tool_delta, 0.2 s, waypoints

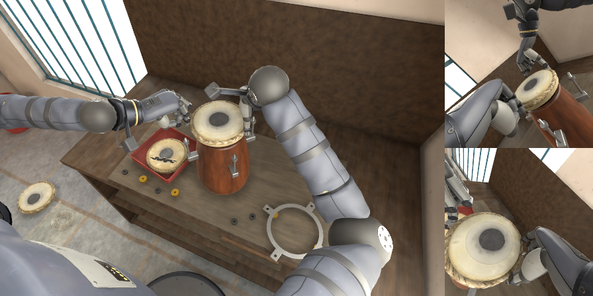R 40 482 456, -7 100 -1, -3 0 100, 54, tips 13 1 125, 13 94 126, 6 45 63, -10 43 56, -22 42 51. L -113 477 452, 41 87 28, -74 50 -46, 0, tips 21 -44 80, 19 -39 120, 6 -44 75, -10 -40 66, -23 -38 59. Base. Camera 789, -3 80 60, 100 4 0

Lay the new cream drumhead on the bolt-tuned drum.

R499498514500500499485t503507501i502493501m500499501r500500500l501499501 L503506511500500500500t501500500i499494503m500500500r500500500l501500501 B501500500
